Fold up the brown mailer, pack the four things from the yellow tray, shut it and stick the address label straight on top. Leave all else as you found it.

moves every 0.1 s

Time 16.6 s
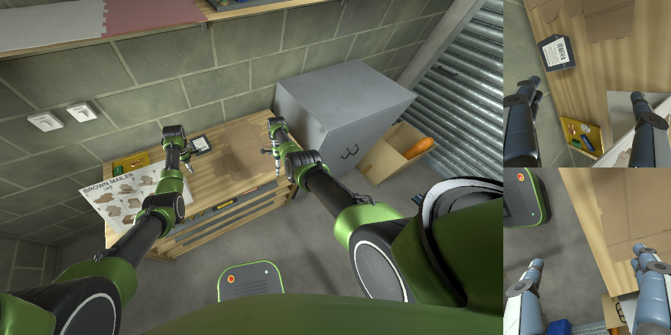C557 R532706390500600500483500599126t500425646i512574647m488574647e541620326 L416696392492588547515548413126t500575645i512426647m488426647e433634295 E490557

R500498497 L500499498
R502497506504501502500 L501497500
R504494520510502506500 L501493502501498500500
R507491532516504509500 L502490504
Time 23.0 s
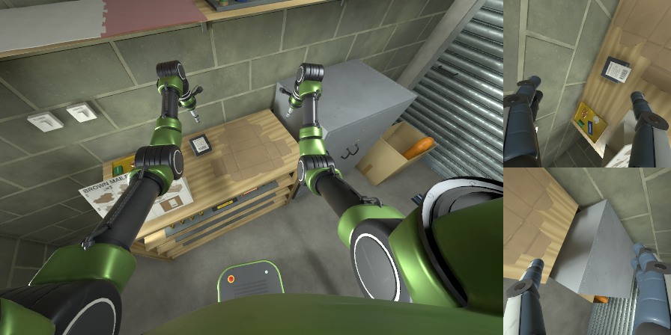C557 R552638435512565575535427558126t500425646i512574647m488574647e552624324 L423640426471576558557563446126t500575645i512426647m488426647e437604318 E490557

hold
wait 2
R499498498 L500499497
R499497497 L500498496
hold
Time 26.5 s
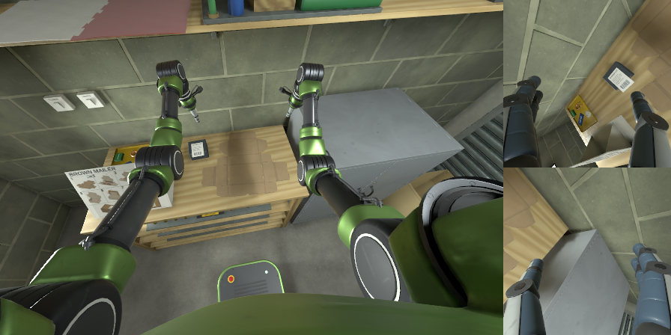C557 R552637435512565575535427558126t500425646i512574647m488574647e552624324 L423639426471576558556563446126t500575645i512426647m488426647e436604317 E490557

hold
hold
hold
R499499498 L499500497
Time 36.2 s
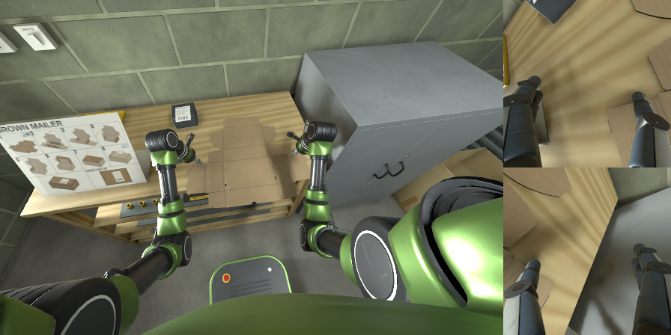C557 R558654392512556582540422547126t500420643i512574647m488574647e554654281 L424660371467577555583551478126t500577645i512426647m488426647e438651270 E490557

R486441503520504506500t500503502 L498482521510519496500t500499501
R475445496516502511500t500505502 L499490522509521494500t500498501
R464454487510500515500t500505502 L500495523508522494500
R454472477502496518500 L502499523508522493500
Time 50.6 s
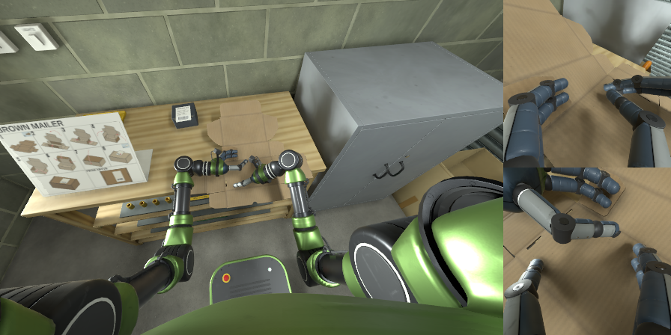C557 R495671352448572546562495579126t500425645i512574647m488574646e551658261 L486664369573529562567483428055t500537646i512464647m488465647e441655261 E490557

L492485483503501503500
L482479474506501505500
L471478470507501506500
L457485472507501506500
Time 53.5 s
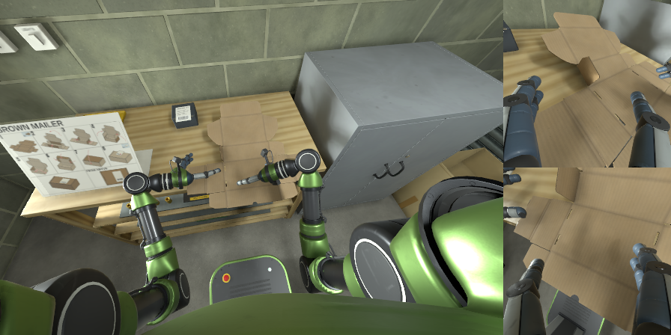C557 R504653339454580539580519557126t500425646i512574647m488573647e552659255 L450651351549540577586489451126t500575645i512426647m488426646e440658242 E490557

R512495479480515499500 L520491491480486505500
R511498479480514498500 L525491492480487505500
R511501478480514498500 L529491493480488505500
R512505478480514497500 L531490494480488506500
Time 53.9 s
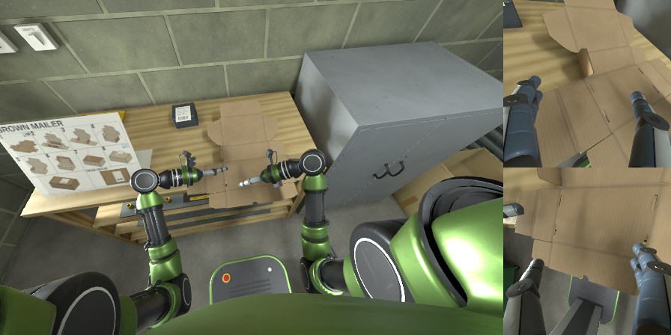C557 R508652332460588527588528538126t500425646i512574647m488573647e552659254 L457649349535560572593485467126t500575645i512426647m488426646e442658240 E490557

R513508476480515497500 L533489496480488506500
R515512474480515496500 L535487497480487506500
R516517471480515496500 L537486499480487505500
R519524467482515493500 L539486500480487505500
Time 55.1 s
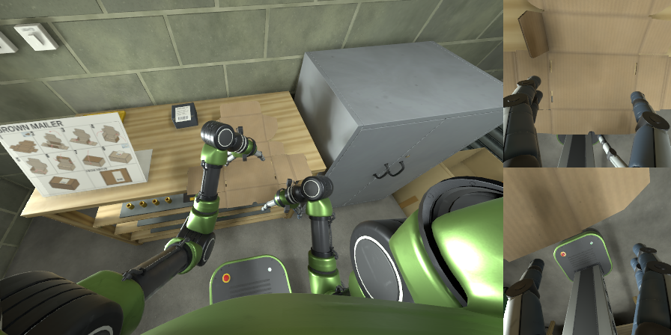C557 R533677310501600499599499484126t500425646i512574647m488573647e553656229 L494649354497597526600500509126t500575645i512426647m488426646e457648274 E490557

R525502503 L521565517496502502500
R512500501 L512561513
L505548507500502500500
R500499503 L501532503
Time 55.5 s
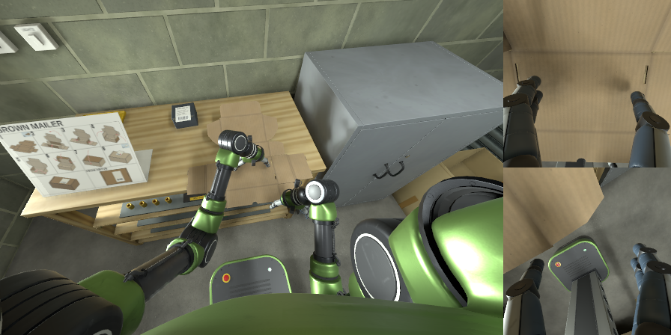C557 R539677312508600503597493476126t500425646i512574647m488573647e552655226 L500667359496598521600503507126t500575645i512426647m488426647e458649273 E490557

R498499509 L500521500
R497499514 L500514499
R496500517
R497495514499503502500
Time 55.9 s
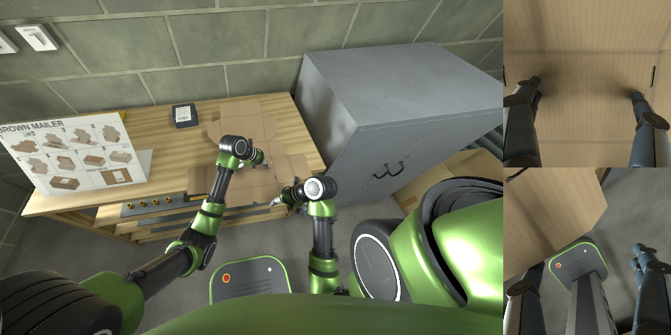C557 R539677315508600503597493477126t500427647i512574647m488573647e553656231 L500671361497597523600502507126t500575645i512426647m488424646e457650272 E490557

R498485508497508506500t500497499 Lm500502501
R498478503494513510500 Lt500499501m500504502
R498476499493515513500t500493497 Lm500505502
R497476501493516515500t500492497 Lt500498501m500506502
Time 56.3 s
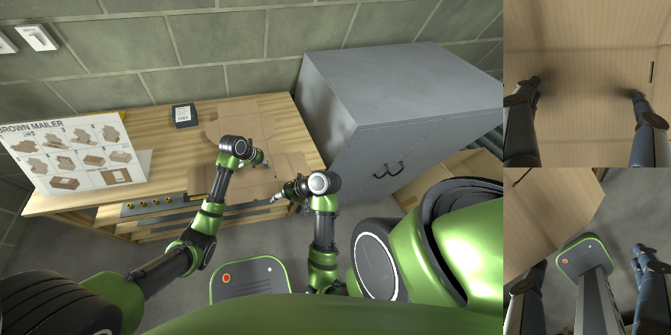C557 R538673316500600498595499469126t500429648i512574647m488573647e551657236 L500671361497597523600502507126t500577645i512426647m488422645e457650272 E490557

R496476506493516517500t500492496 Lm500507502
R495476514496514518500t500492496 Lt500497501m500507503
R494478523501511518500 Lt500496502m500508504
R493483531505510517500t500494497 Lm500509504
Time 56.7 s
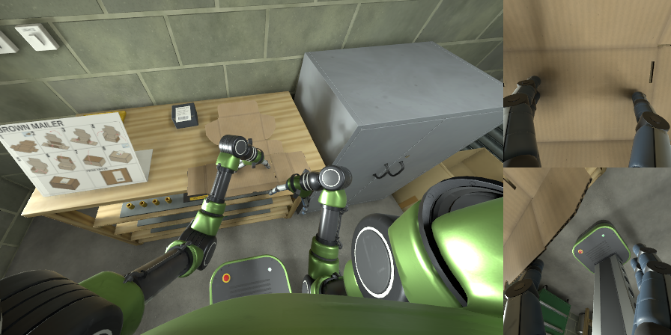C557 R536666319481598494589514456126t500424645i512574647m488573647e550658241 L500671361497597523600502507126t500577645i512426647m488423645e457650272 E490557

R491490536507511517500
R489497539506513514500 Lt500495502m500510504
R489503540503513510500t500498499 Lm500511504
R491505534501511506500
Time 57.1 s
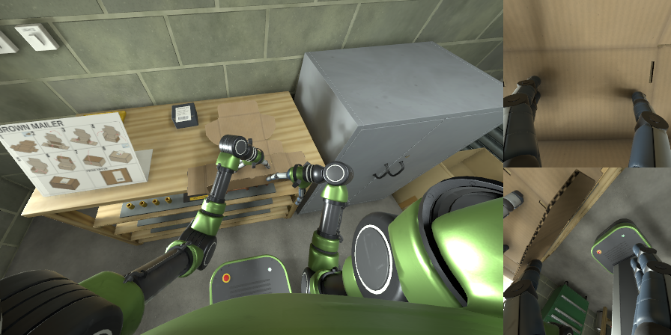C557 R533664330466594502580530448126t500423644i512574647m488573647e551658246 L500671361497597523600502507126t500577645i512426647m488423645e457650272 E490557

Rt500498499 Lt500494502m500512504
R499500504501503501500 Lm500513504
R504495485501497499500t500499500
R508493471501493496500 Lt500493503m500514505
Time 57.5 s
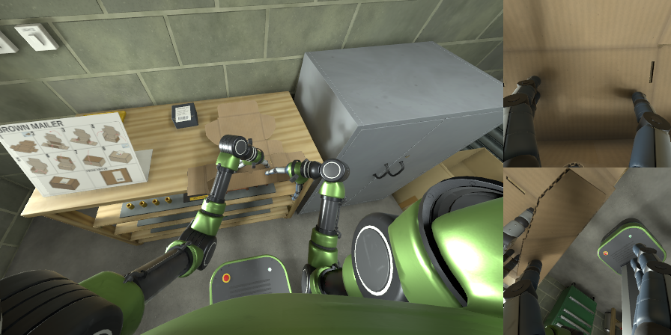C557 R532665334465593504577532445126t500422644i512574647m488573647e551658247 L500671360497597523600502507126t500577644i512426647m488423645e457650272 E490557

R510494464498490492500 Lm500515505
R510499462495490488500t500501501
R509505463492491486500t500502501 Lt500492503m500516506
R507507469492494487500 Lm500517506
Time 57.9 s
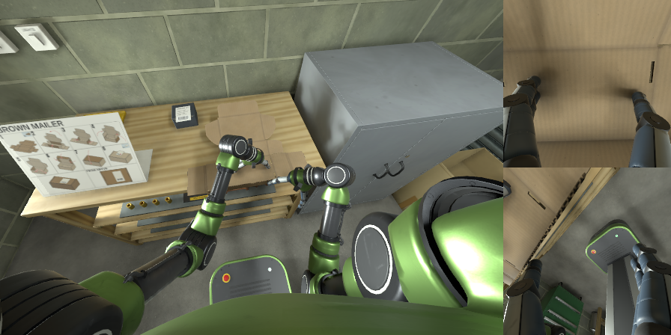C557 R535664323474596498585522452126t500423645i512574647m488573647e550658243 L500671361497597523600502507126t500577645i512426647m488423645e457650272 E490557

R505506479 Lt500492504
R502503489t500501500 Lt500492504m500518506
Lt500491504m500519506
hold
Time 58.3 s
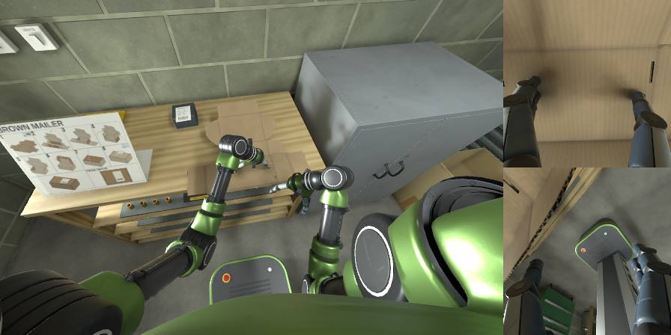C557 R537665318481598493587514454126t500425645i512574647m488573647e550658241 L500671361497597523600502507126t500577645i512426647m488423645e457650272 E490557

Lm500519506
Lt500491503m500520506
Lt500490503m500520507
R500500500 Lm500521507
R500500501
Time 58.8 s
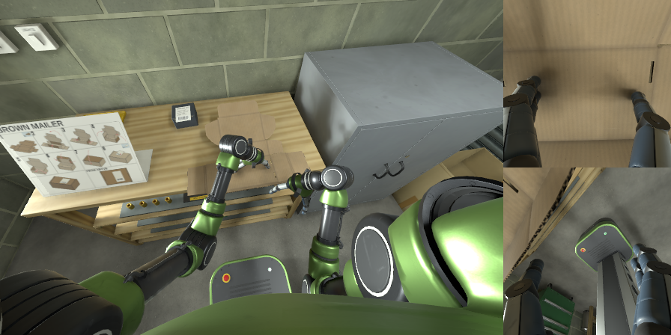C557 R537666318481598493588513454126t500425645i512574647m488573647e550658241 L500671361497597523600502507126t500576645i512426647m488424646e457650272 E490557

Lt500490504m500522507
hold
R500500500 Lm500523506
Lt500489504
Lm500523506
R500501499 Lm500523506
R502504499496505497500 Lm500523506
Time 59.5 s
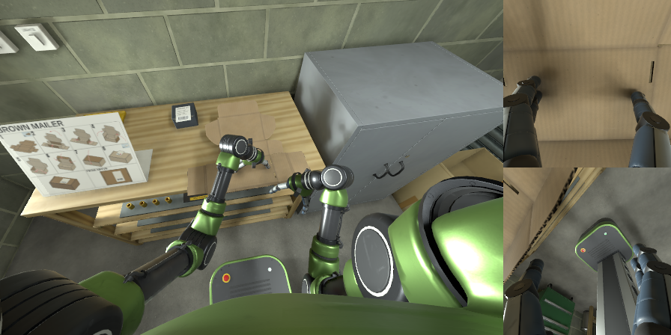C557 R537666318481598493588514454126t500425645i512574647m488573647e550658241 L500671361496597523600502507126t500576645i512426647m488425646e457650272 E490557

R504508498492510494500 Lt500489504
R508512497490515490500
R511515496489516488500 Lm500523506
R516517496489517488500
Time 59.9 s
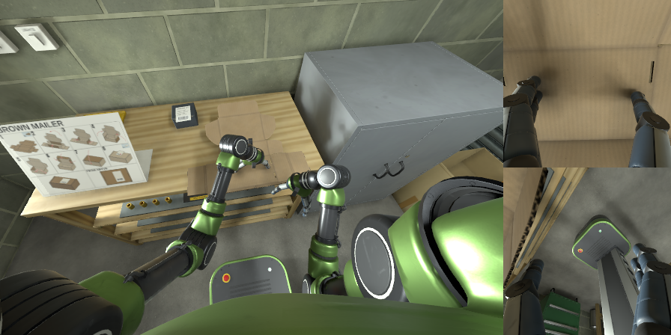C557 R539669317488598486581502442126t500425645i512574647m488573647e551658241 L500671361496597523600502507126t500576645i512426647m488426646e457650272 E490557

R519517497489517491500 Lt500489505
R519514499489518496500
R517511501489518502500
R514508503490517508500 Lt500489504m500523506
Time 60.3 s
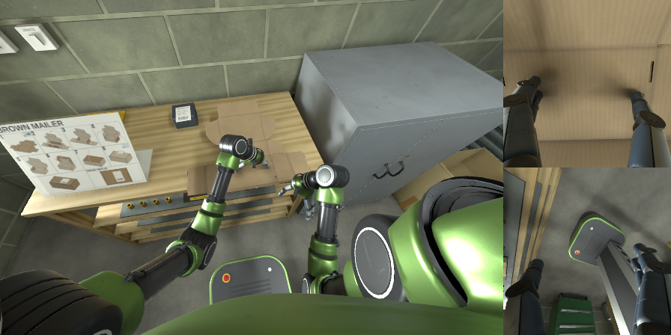C557 R545674317490597476569489428126t500425645i512574647m488573647e551658242 L500671361496597523600502507126t500575646i512426647m488426646e457650272 E490557

R513507504491515513500
R512506505493513517500
R511505505495510520500
R511505505498507522500 Lt500489503
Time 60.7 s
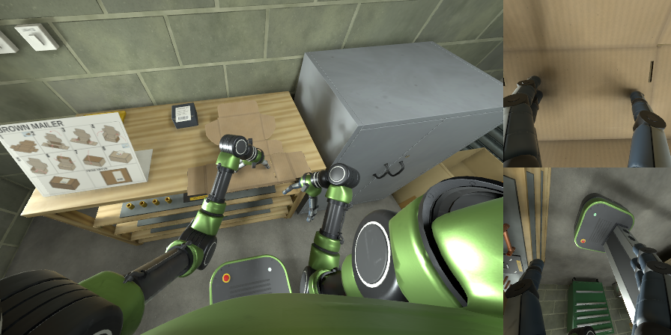C557 R548676318471591470559492419126t500425645i512574647m488573647e550658246 L500671361496597523600502507126t500575646i512426647m488426646e457650272 E490557

R511504505500505523500 L498510498
R511504505504502522500
R512503505508499521500
R511503504513497517500
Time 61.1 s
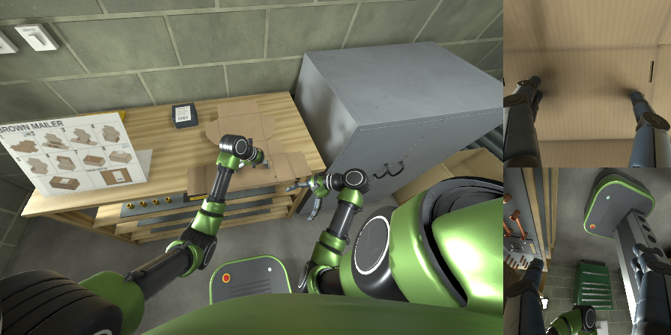C557 R551677320448582474556509417126t500425645i512574647m488573647e549659248 L500671361496597523600502507126t500575645i512426647m488426646e457650272 E490557

R511503504516495514500
R510503504519495509500
R509501506520494506500
R508493517515495506500
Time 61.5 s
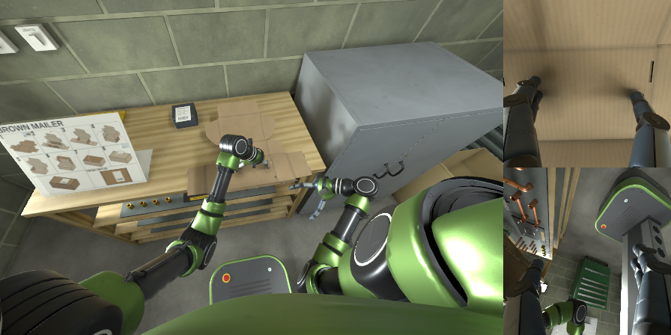C557 R554678321439578486558531424126t500425645i512574647m488573647e549659248 L500671361496597523600502507126t500575645i512426647m488426646e457650272 E490557

R505486529509494507500 Lt500490504
R501482537508496503500
R495483538512498496500
R491486530515500491500 Lm500523506
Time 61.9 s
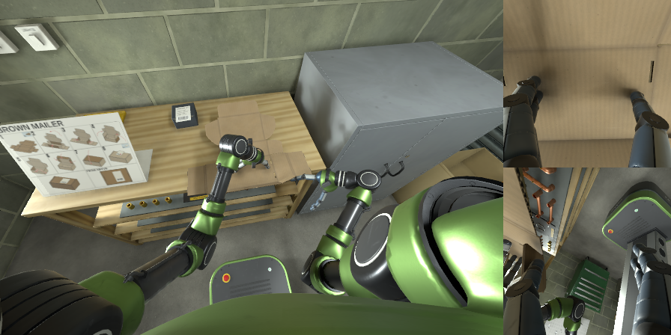C557 R555673331437577491560541431126t500426646i512574647m488573647e553659255 L500671360496597523600502507126t500575646i512426647m488426647e457650272 E490557

R489488522516500489500
R489490516515500488500
R489491513514500489500t500498499
R489492510512499489500t500497499
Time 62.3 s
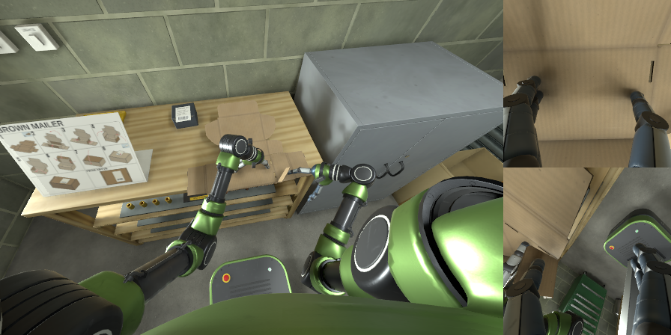C557 R552670338447585505566544439126t500427646i512574647m488573647e553659254 L500671361496597523600502507126t500575646i512426647m488426647e457650272 E490557

R488491508511498489500
R487491506510497489500 Lm500522506
R485490505509496488500
R481489503508493487500t500498499
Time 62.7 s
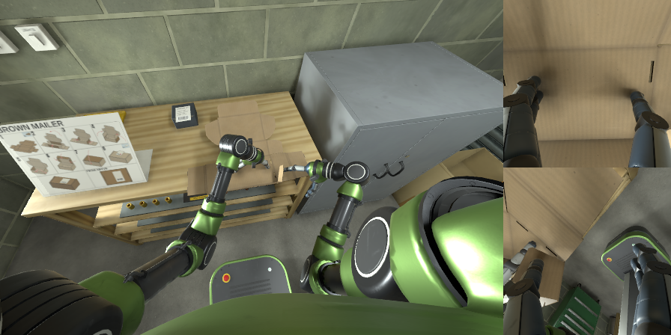C557 R549668341458590513573542446126t500425646i512574647m488573647e552659252 L500671361496597523600502507126t500575646i512426647m488426647e457650272 E490557

R477488501505490486500 Lt500491504
R474489497502487486500
R472492492500487486500
R474496486500489487500
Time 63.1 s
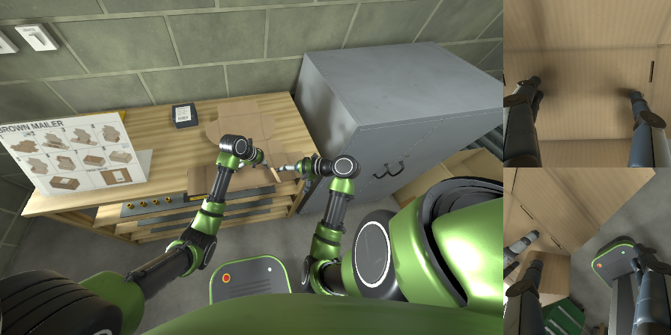C557 R542664340471595513584532456126t500424645i512574647m488573647e552659253 L500671361496597523600502507126t500575646i512426647m488427647e457650272 E490557

R476501481500493487500
R481504479501496488500 Lt500491503
R485507479502498488500 Lm500521506
R489509480503500491500
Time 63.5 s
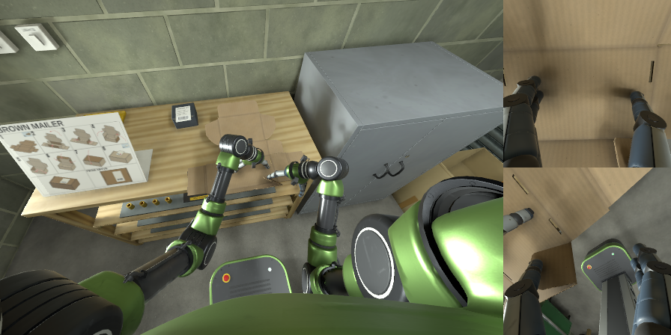C557 R535665334483598512590520462126t500424645i512574647m488573647e552659248 L500671361496597523600502507126t500575646i512426647m488427647e457650272 E490557

R493510483504501493500t500501500 Lt500491503
R496507488503501496500
R499503495
R503496508498499504500 Lt500491503
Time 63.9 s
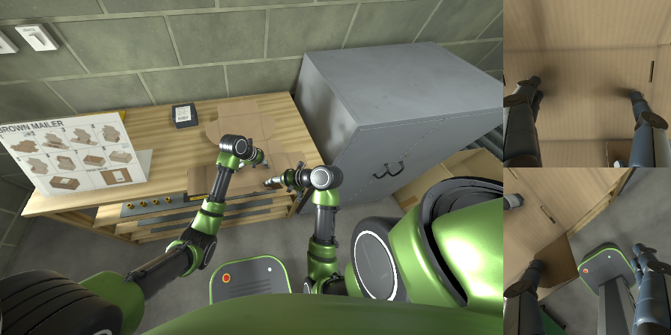C557 R534668330490598515591516462126t500424645i512574647m488573647e551658240 L500671361496597523600502507126t500575646i512426647m488427647e457650272 E490557

R508490520496498509500t500500501 Lm500520506
R514488527495500513500
R519490526496502514500t500501501
R523495521499506514500 Lm500520505
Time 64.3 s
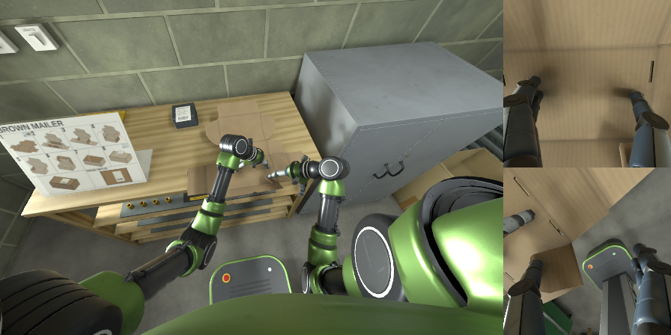C557 R537665337478597511589524461126t500424646i512574647m488573647e552659250 L500671360496597523600502507126t500575646i512426647m488426647e457650272 E490557

R525499517501508513500t500501500 Lt500492503
R527499517502507509500
R526497517
R519496514
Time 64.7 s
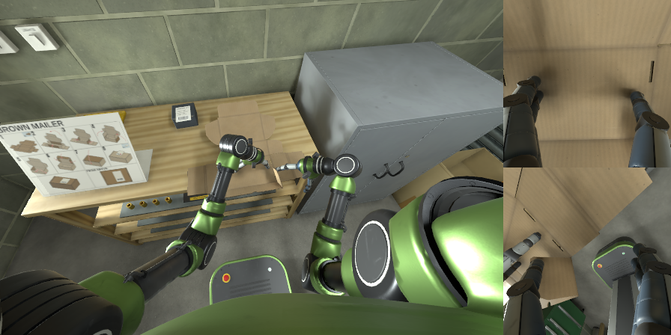C557 R545664342468594514582535455126t500425646i512574647m488573647e553659255 L500671361496597523600502507126t500575645i512426647m488427647e457650272 E490557

R511497508
hold
Lt500492503m500519505
hold
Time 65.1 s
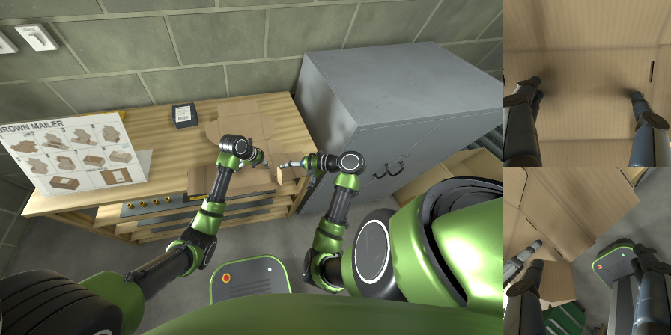C557 R548663344468594514582535455126t500425646i512574647m488573647e554659258 L500671361496597523600502507126t500575645i512426647m488427647e457650272 E490557

hold
R499499510502502502500t500503500i500497500m500497500 L498502498
R499497519504504504500t500511500i500489500m500489500 L497495498
R496495529506506505500t500511500i500488500m500489500 L488492498502501500500
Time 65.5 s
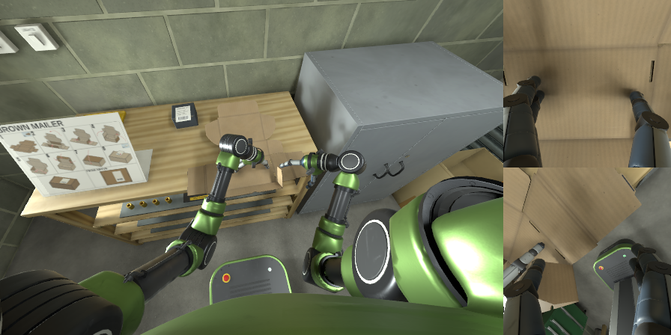C557 R548663347467593516581537454122t500430646i512569647m488569647e554658258 L500670360496597522600503507126t500573646i512426647m488430648e457649272 E490557

R493492533507507505500t500511499i500489499m500490499 L479491499505502500500t500495502m500514503
R491490535508508505500t500510499i500490499m500490499 L470495500507502500500t500501500m500506501
R490488535508508505500t500511500i500489500m500490500 L468498500508502500500t500506498m500495499
R491488535508508506500t500512500i500488500m500489500 L476505500t500506498m500486497
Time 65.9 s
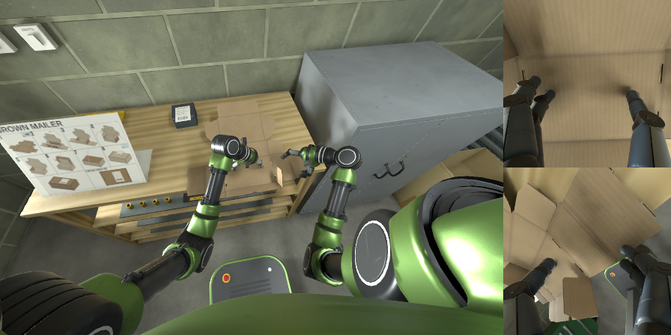C557 R545660357463589526575545451093t500444645i512554646m488555647e555658262 L493668360496596528600503505119t500570648i512426647m488442651e454651269 E490557

R493488534509508506500t500512500i500487500m500488500 L486510499t500505498m500485496
R495487534509507506500t500512500i500488500m500489500 L494512499m500489497
R497487533510507506500t500512500i500489500m500488500 L498512499m500494498
R499488530510507507500t500504500i500497500m500497500 Lm500497499
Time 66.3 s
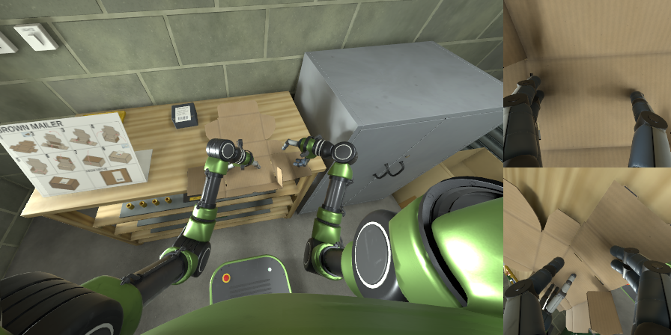C557 R543657369460584536568554450065t500459646i512540647m488541647e556658266 L490671360496595531600503504126t500575646i512426647m488427647e453652267 E490557

R501489528510506507500t500514498i500489499m500489499 L498509499m500498499
R504491526510506507500t500502500i500498500m500498500
R505491524510506507500t500512498i500490499m500490499
R506492522510506507500t500497500i500502500m500501500
